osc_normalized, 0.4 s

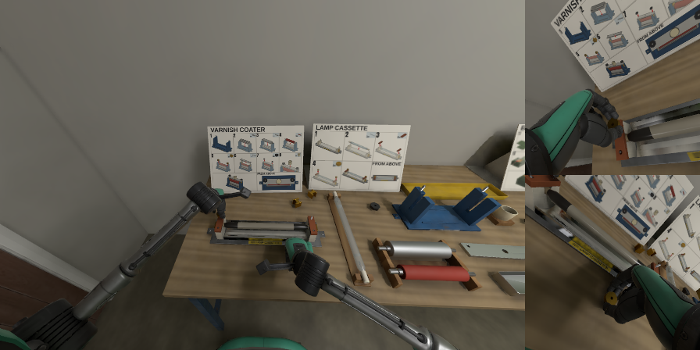R 349 -79 17, 1 1 -100, 100 0 1, 19, tips 15 29 124, 21 63 125, 4 64 125, -12 58 122, -28 60 109. L 483 160 89, 0 -1 -100, -97 -24 0, 17, tips 19 -32 124, 21 -61 124, 5 -67 126, -13 -59 122, -28 -61 109. Base. Camera 100 1 600, 76 2 -65, 3 -100 0

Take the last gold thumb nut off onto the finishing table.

[0.000, 0.000, 0.000, 0.000, 0.000, 0.000, 0.91, 0.000, 0.000, 0.000, 0.000, 0.000, 0.000, 0.000, 0.000, 0.000, 0.000, 0.000, 0.000, 0.000, 0.000, 0.000, 0.004, -0.002, 0.005, 0.010, 0.010, -0.044, 0.34, -0.006, 0.069, 0.001, -0.003, -0.066, 0.002, 0.001, -0.052, 0.002, 0.000, -0.067, 0.000, 0.000, -0.067, 0.000, 0.000, 0.002, 0.001]
